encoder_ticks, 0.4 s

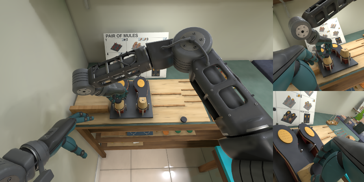R joints 109 31 -120 90 93 -107 159, 535 -257 1019, 0 -4 -100, -29 -96 4, 28, tips 15 25 124, 24 66 125, 6 70 126, -10 43 56. L joints 36 7 -28 120 50 -93 20, 438 -51 1107, -14 -39 -91, -70 69 -18, 96, tips 15 12 123, 21 -106 124, 4 -106 125, -13 -107 122. Torso joints 361. Head -46 50. Camera 213 -56 1521, 44 -46 -77, -72 -69 0
3293,2398,680,3074,3108,828,3858,28,15,25,124,24,66,125,6,70,126,-10,43,56,2459,2129,1727,3415,2617,989,2271,96,15,12,123,21,-106,124,4,-106,125,-13,-107,122,361,1520,2620

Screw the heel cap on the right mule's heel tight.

3344,2463,650,3234,2952,936,3635,44,15,18,124,23,76,125,7,76,126,-10,42,61,2457,2129,1727,3415,2616,990,2271,96,15,12,123,21,-106,124,4,-106,125,-13,-107,122,362,1521,2620
